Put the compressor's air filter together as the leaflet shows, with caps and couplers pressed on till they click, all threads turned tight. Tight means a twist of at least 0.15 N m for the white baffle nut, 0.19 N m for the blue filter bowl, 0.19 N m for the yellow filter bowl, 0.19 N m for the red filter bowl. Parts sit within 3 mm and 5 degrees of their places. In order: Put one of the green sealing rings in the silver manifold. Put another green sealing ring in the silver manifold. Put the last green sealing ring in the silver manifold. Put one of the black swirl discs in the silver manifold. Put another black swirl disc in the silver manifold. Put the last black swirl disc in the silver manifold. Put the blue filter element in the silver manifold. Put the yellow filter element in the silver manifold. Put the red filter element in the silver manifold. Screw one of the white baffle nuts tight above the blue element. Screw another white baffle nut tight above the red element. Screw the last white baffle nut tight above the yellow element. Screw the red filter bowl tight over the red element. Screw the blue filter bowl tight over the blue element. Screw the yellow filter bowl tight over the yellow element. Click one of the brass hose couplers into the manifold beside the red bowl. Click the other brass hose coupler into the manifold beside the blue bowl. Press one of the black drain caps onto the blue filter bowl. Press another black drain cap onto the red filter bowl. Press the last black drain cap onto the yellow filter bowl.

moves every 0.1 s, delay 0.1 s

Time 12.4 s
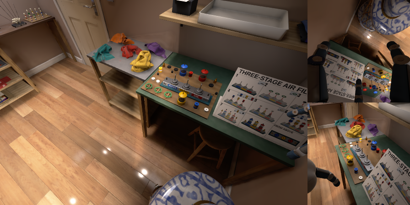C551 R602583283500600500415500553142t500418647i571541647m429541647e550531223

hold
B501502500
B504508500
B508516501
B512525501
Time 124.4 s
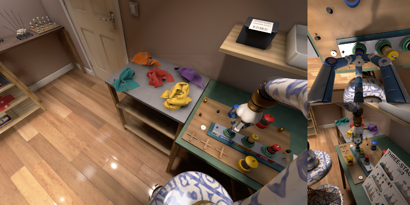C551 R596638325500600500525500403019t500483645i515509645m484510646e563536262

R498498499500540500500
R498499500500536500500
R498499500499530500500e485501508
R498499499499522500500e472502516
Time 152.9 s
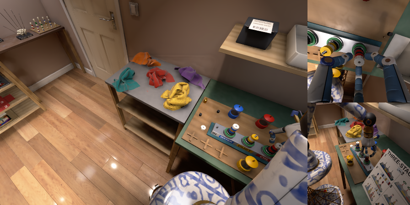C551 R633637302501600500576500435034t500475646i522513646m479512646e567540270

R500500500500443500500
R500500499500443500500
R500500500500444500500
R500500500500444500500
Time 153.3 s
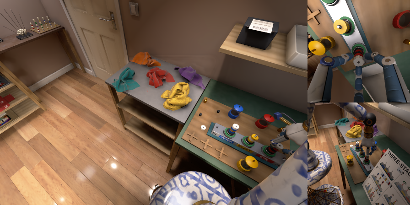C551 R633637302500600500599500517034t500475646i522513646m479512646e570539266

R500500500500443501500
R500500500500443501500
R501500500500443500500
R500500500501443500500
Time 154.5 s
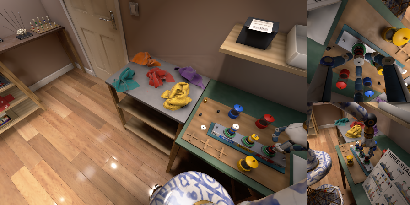C551 R633638301500600500407500537034t500475646i522513646m479512646e577539257

R500500500500442500500
R501500499500447499500
R500500500501460500500e513501484
R499500500501473501500e524504471
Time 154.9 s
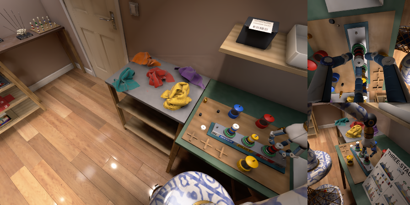C551 R633638301500600500411500455034t500475646i522513646m479512646e578539255

R500500499501478500500e530509464
R500499500501479500500e532513463
R500498501501480500500t500501500e533517465
R500497501501486500500t500504500i497498500m503498500e524514474
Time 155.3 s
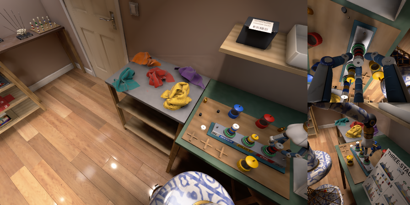C551 R633638301500600499434499425034t500475646i522513646m479512646e590542242

R500498501501494500500
Rt500504500i497498500m503498500
Rt500504500i496498500m503498500
Rt500504500m503498500
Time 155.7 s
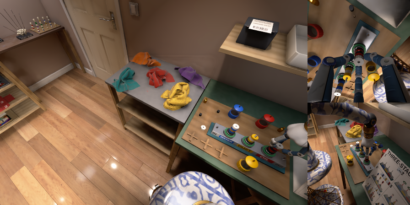C551 R633638301500600500445500417028t500479646i519511646m481511646e596546235

Rt500501500i499500500m501500500
Rt500506497i492495496m508495496
Rt500514493i482490490m518490490
Rt500520489i475486483m525486483
R500499500500501500500i476486484m524486484
R500499500500517500500t500518490e501501498
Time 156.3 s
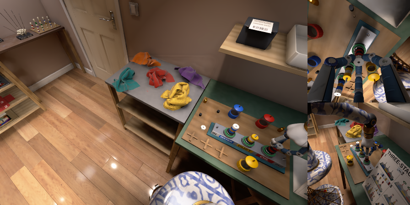C551 R633638301500600500444500417020t500483645i516509645m484509645e596546235

R499499500500540501500i477487485m523486485
R500499500500553501500m522486485
R499499501499557501500
R499499501499557501500
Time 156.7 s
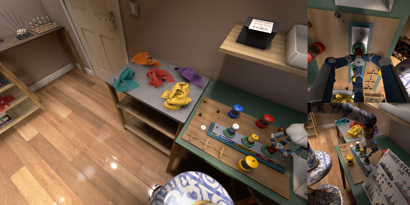C551 R633638301500600500411500454020t500483645i516509645m485510645e594545237

R500499501499557501500
R499499501499557500500
R499499501499557500500
R499499501499557501500
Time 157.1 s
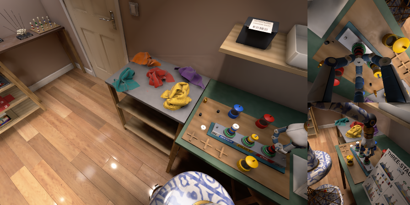C551 R633638301500600500408500538020t500483645i516509645m485510645e588542243

R500499501500557501500
R499499501500556500500
R499499501499557500500m521485486
R499499501499557501500
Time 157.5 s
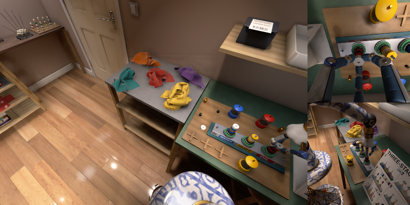C551 R633638301501600500469500595020t500482645i516509645m485509645e584540247

R499499501500557501500e497499505
R500499501500557501500
R500499501500557501500
R499499501499557500500
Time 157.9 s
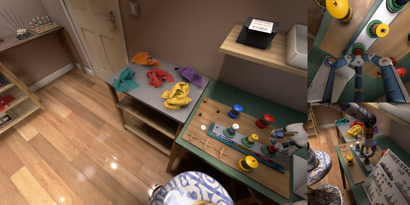C551 R633638301500600500553500585020t500482645i515509645m484508645e582539250

R499499501499557500500
R499499501500556500500
R499499501500557500500
R499499501500557500500
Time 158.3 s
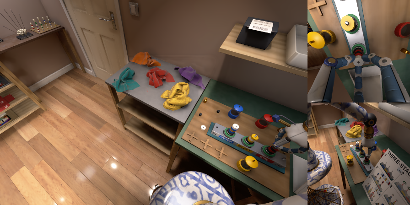C551 R633638301500600500599500515020t500483645i515509645m484509645e579539253

R499499501500556500500
R499499500500556500500e497500503
R499499501500557501500
R499499501500557500500
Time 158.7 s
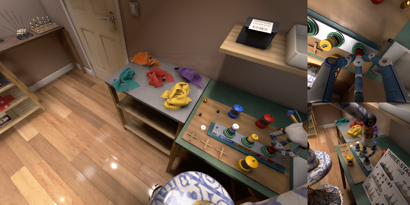C551 R633638301500600500576500434020t500483645i515509645m484509645e577539256

R498499501499557500500
R498499501500557500500
R499499501500557500500
R499499501500557500500
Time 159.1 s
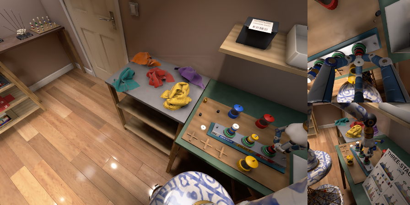C551 R633638301500600500498500400020t500483645i516509645m484509645e575539258

R499499501499556500500
R498500501499546500500e493501510
R499500500499531500500e485503522
R499500500499523500500e477507535
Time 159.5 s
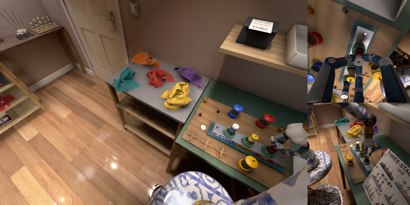C551 R633638301500600500427500432020t500483645i516509645m485509645e573539262

R499500500499521499500e474511540
R500500500500520499500e474516542
R500499500500517499500e478517537
R500498501499509499500
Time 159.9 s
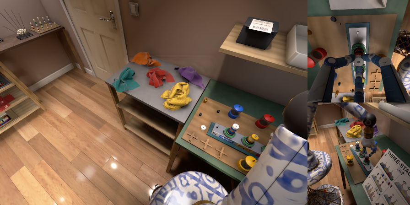C551 R632638301500600500408500460020t500482645i516509645m485509645e562543278

hold
R500499500m520484485
hold
Rt500511495i485492492m513490492
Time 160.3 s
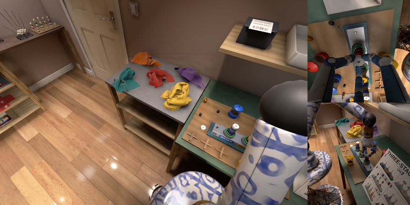C551 R632638302500600500405500468020t500482645i516509645m485509645e559546283

Rt500502499i497498499m502498499
Rt500499500i501500500m500501500
Rt500499500i501501500m499501500
Rt500499500m498501500
Rt500498500i501501500m498501500
Rt500497499i501501499m498501500
Ri501501499
Rt500499500m498501500
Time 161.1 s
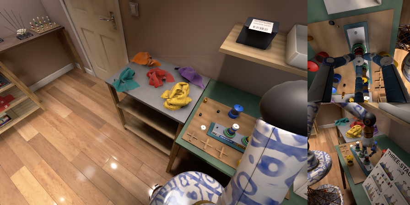C551 R632638302500600500405500467027t500479646i519511646m482511646e559546282

Rt500498501i502501501m497501501
R500500500500491500500i502501501e499503504
R500500500500469501500t500498501m498501501e500500500
R500500500500451501500i501501500m498500500
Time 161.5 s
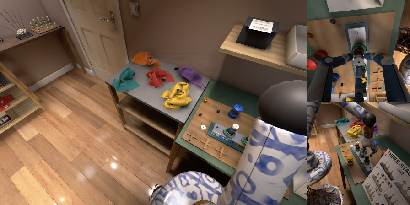C551 R632638302500600500410500456032t500476646i521512646m480512646e559546283

R501499499500444500500
R500499499500443500500t500499500m499500500
R499500500500443500500
R500500500500443500500
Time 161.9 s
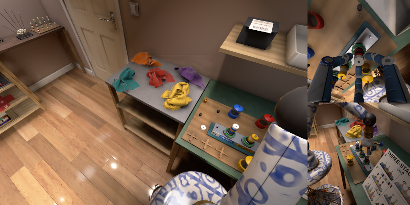C551 R632638301500600500473500404034t500475646i522512646m478512646e562543278

R501500500500443501500
R500500500500444501500
R500500500500444500500
R500499500500443500500
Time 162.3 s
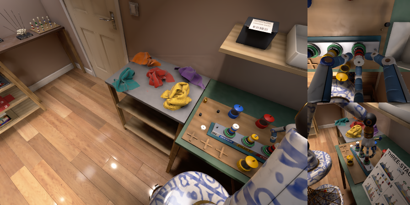C551 R632638301500600500555500417035t500475646i522513646m478512647e566541272

R500500500500443501500
R500500500500444501500
R500500500501443500500
R500500500501443500500
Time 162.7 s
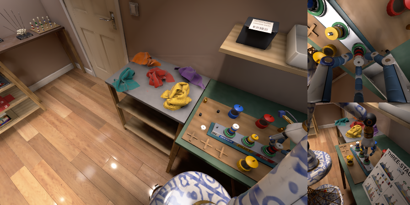C551 R633638302500600500599500489035t500475646i522513646m478512647e569540268

R500500500500443500500
R500500500500444501500
R500500500500444501500
R500500500500443500500
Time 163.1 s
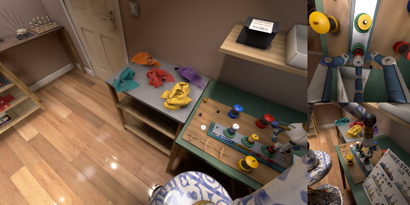C551 R633638302500600500573500568035t500475646i522513646m478512647e571539264

R500500500500443500500
R501500500500444500500
R501500500501443500500
R500500499501443500500
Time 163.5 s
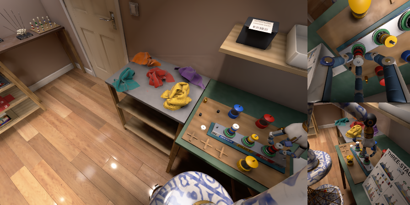C551 R633638302500600500495500600035t500475646i522513646m478512647e574539261

R500500499500443500500
R500500500500443500500
R500500500500443500500
R500500500501443500500e502500497
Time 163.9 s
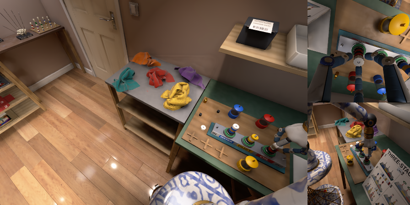C551 R633638301500600500421500561035t500475646i522513646m478512647e576539258

R500500500501443500500
R500500500501443500500
R500499499500444499500
R500500500500449499500
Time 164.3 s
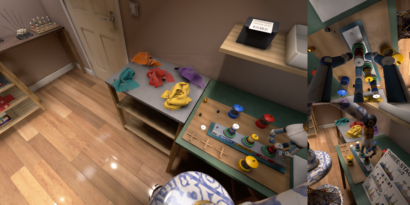C551 R633638301500600500402500479035t500475646i522513646m478512647e577539256

R500500500501463500500e515502482
R500500500501474501500e526506469
R500499499501479501500e531510464
R499499501501479500500e532514464
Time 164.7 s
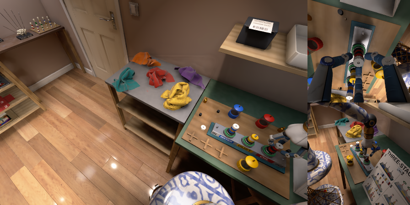C551 R633638301500600499427499432035t500475646i522513646m478512647e584540249

R500498501501480500500t500502500i499499500m502499500e532517466
R501498500501488500500t500504500i496498500m504498500e521513477
R500499501501496500500t500504500m504498500
Rt500504500i496498500m504498500
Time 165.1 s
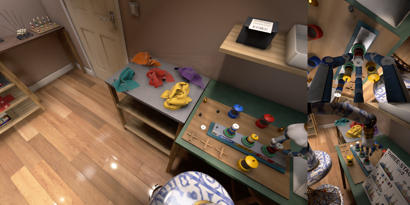C551 R633638301500600500444500417030t500477646i520511646m480511647e596546236

Rt500504500i496498500m504498500
R500499500t500501500i499499500m502498499
Rt500506497i491495496m510494495
Rt500512494i485491491m517490490
R500500500500503500500t500513494i483490490m519489489
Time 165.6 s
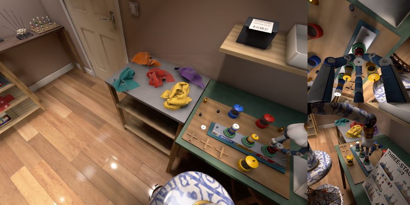C551 R633638301500600500444500417023t500481646i517510646m483510647e596546235

R500499500500522500500e502501498
R500499500500544501500m517489490
R500499500499554501500t500513494i483491490m518489489
R500499501499556500500t500515492i480489488m520487487
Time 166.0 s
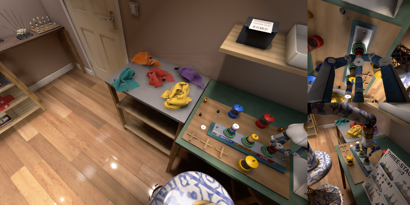C551 R633638301500600500420500440020t500482645i516509645m484510646e595546236

R500499501499557500500t500517491i478488486m522486485
R500499500499557501500t500517491i476488485m523485484
R500499500500557501500
R500499500500557500500
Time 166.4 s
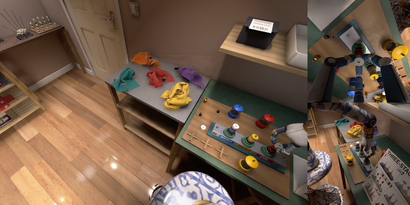C551 R633638301500600500402500522020t500482645i516509645m485510646e590542242

R499499501499557501500
R499499501499557501500
R499499501499557501500
R499499501499556501500
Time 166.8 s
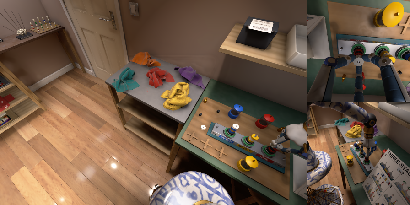C551 R633638301500600500454500589020t500482645i515509645m485509646e585540246

R500499501500556501500
R499499501500557500500
R499499501499557500500i479488486
R499499501499557501500e496499505
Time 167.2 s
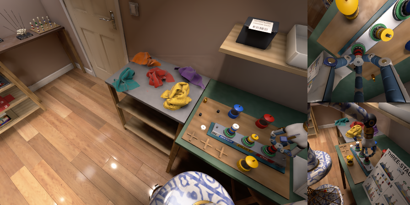C551 R633638302500600500537500593019t500482645i514509645m484509646e582539250

R499499500500557501500
R499499501500557500500
R499499501499556500500
R499499501500556500500
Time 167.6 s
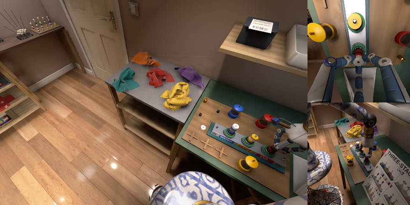C551 R633638301500600500595500531019t500482645i514509645m484509646e580539253

R498499501500557500500
R498499501500557500500
R499499501500557500500i479486485m523484484e497500503
R499499501500557500500
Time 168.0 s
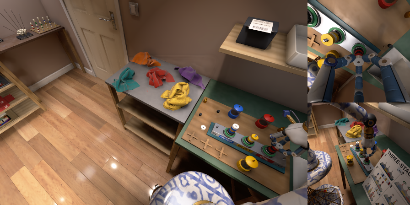C551 R633638301500600500586500448019t500482645i515509645m485510646e577539256

R499499501500557501500
R499499501500557501500
R499499501499556500500
R499499501499557500500
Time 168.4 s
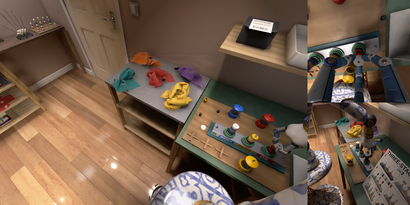C551 R633638301500600500516501401020t500482645i516508645m485510646e576539258

R500499501499557500500i476488485m521483485
R500499501499555500500i474490484m519482485
R501500500499543500500t500516492i475493486m515484488e492501512
R501500498499530500500t500518490i470495484m515484487e483503525
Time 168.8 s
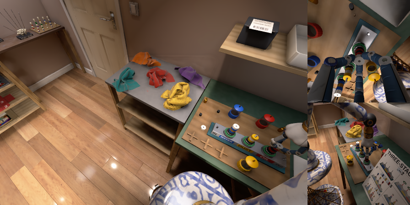C551 R632638302500600500436500423019t500482645i521504646m489509644e574539261

R500500499499523499500i470497485m516482487e475507535
R500500499499521499500i472499486m517480486
R500499499499521499500i471500486m516479486
R500498499500517499500e478516536
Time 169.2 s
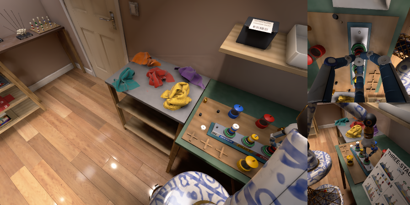C551 R633638302500600500411500453019t500483645i518501644m488512645e565542273

Ri471502486m516477486
Rt501517491i470503485m515476485
hold
R500498500499501500500t501517491i470504485m515475485
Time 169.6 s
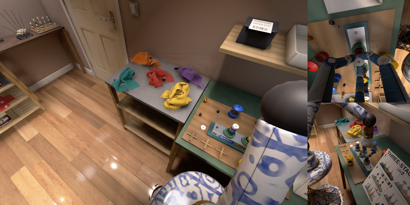C551 R632638302500600501406500467019t500483645i518502645m487512645e560546283

Rt501517491i469505485m515474485
hold
Rt500509496i484499493m509487493
Rt500500499i500499500m501500500
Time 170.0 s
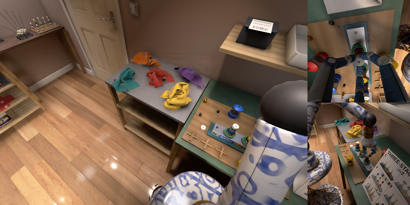C551 R633638302500600500406500467019t500483645i517503645m486511645e560546283

Rt500499500i501500500m500501500
Rt500499500i501501500m499501500
Rt500499500i501502500m498500500
Rt500498500m498500500
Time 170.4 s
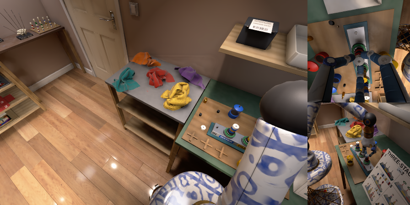C551 R633638302500600500405500468025t500480645i521503646m485514646e560546283

Rt500497499i502502499m497501499
Rt500498499
Rt500500499i501501500
Rt500499501i501504501m497500501
Rt500498502i500506502m496499502
Rt500497502i500506501
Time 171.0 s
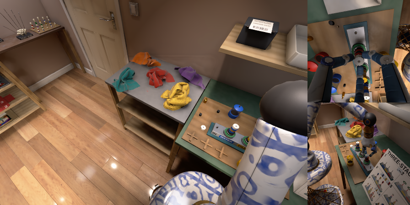C551 R633638302500600500405500468029t500478644i522505645m482514645e560546283

Ri500505501m497499501
hold
Rt500499500
R499497500500499500500i500501500e497501501
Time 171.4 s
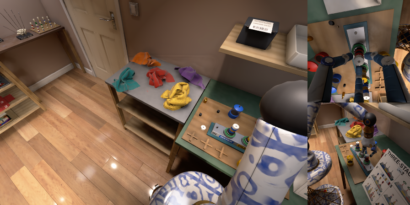C551 R633638302500600500405500468034t500476646i522512647m479513647e560546283

R498490500500497500500e493501503
R494486503500488500500t500498500i501501500m498501500e488500504
R487485508500475500500e486496498
R481488512500463500500e487491488
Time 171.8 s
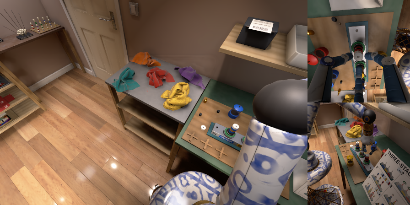C551 R630634303500600500411500455036t500474646i522513647m478513647e557546284

R476494513500454500500i501501500
R473499514500449501500
R472500515499447501500e497487476
R473499516500447500500
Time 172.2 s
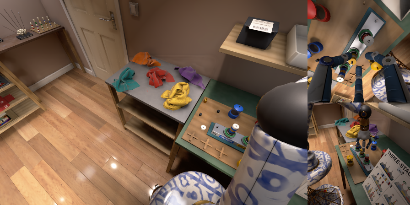C551 R620631308500600500462500408038t500473646i523513647m477514647e552541276

R472499515500448500500
R472500516500448501500
R472500516500447501500
R473500515500447501500
